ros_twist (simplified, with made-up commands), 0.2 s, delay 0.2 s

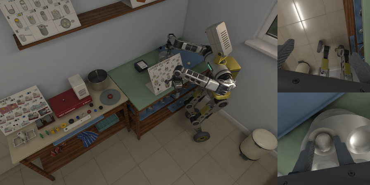R 324 -541 941, 0 0 -100, -14 99 0, 39. L 490 231 1166, 0 0 -100, 0 -100 0, 110. Base. Camera 839 1038 2154, -6 -64 -76, -99 12 -3

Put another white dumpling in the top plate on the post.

right_twist: {linear: {x: -0.020, y: 0.007, z: 0.071}, angular: {x: 0.00, y: 0.00, z: -0.04}}
right_gripper: {position: 0.044}
left_twist: {linear: {x: 0.000, y: 0.000, z: 0.000}, angular: {x: 0.00, y: 0.00, z: 0.00}}
left_gripper: {position: 0.110}
cmd_vel: {linear: {x: 0.000, y: 0.000}, angular: {z: 0.00}}
